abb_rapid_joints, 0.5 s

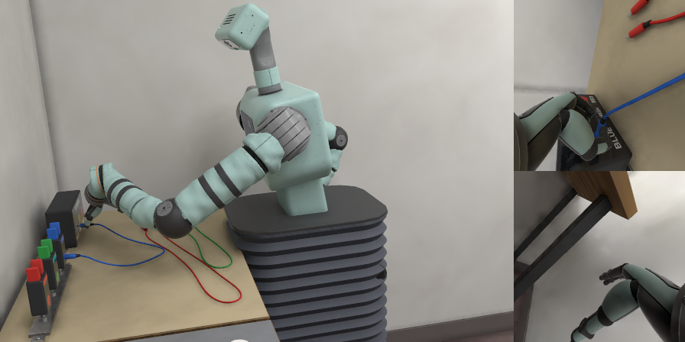R joints -56 19 -23 106 -85 -57 150, 64 -337 622, 32 -27 -91, 70 -58 42, 81, tips 13 -10 103, 18 89 104, 3 90 105. L joints 64 15 -45 79 66 -66 -26, 578 -89 846, 52 -2 -85, 3 100 0, 2, tips 15 -28 90, 15 -48 92, 5 -37 53. Torso joints 204. Base. Camera 346 1390 1358, -17 -95 -26, -98 19 -5
T_ROB_R: MoveAbsJ [-55.5,19.1,-23.0,106.1,-85.2,-57.0,149.9], vmax, fine, tool0;
T_ROB_R: g_MoveTo 80.6;
T_ROB_R: Set_thumb [12.6,-10.4,103.3];
T_ROB_R: Set_index [17.8,89.0,104.3];
T_ROB_R: Set_middle [3.4,89.7,105.3];
T_ROB_L: MoveAbsJ [63.7,15.4,-45.4,78.8,65.8,-65.5,-25.7], vmax, fine, tool0;
T_ROB_L: g_MoveTo 2.2;
T_ROB_L: Set_thumb [15.1,-27.9,90.4];
T_ROB_L: Set_index [15.3,-47.9,91.6];
T_ROB_L: Set_middle [5.5,-37.4,53.0];
Set_torso [203.9];
Set_base [0.0,0.0,0.0];

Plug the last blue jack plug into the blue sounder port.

T_ROB_R: MoveAbsJ [-55.5,19.1,-23.0,106.1,-85.1,-56.9,149.7], vmax, fine, tool0;
T_ROB_R: Set_thumb [12.6,-10.3,103.3];
T_ROB_R: Set_middle [3.4,89.6,105.3];
T_ROB_L: MoveAbsJ [64.6,15.0,-45.0,76.1,66.9,-64.5,-27.9], vmax, fine, tool0;
T_ROB_L: g_MoveTo 0.5;
T_ROB_L: Set_thumb [16.1,-43.9,81.8];
T_ROB_L: Set_index [18.4,-33.8,82.0];
T_ROB_L: Set_middle [5.5,-37.0,53.2];
